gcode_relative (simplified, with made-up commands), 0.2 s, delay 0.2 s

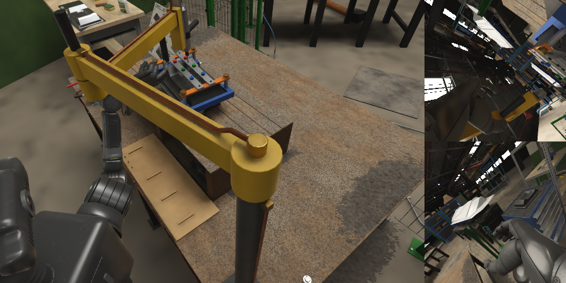R 690 -150 567, 26 92 -29, 96 -27 0, 56, tips 15 11 124, 21 82 125, 4 82 125, -12 83 122, -28 85 110. L -25 775 557, 4 97 25, -100 4 0, 61, tips 15 -8 124, 24 -85 126, 6 -85 125, -9 -40 66, -21 -39 59. Base. Camera 356 -96 1090, -14 67 -73, 99 15 -5

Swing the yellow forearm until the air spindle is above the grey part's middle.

T1 G91 G1 X0.0 Y0.0 Z0.0 A0.0 B0.0 C0.0 S56.6
T2 G91 G1 X1.7 Y-1.2 Z-0.3 A0.0 B0.0 C0.0 S61.1
